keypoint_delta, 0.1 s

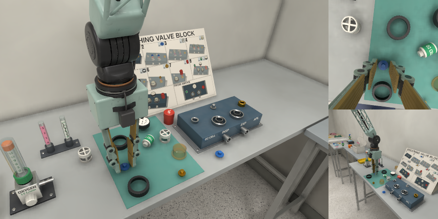R -95 482 429, 0 100 0, 86 0 50, 34. Base. Camera 512, 2 57 82, 100 -4 0

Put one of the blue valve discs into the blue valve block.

R500500500522501513479501487 B500500500
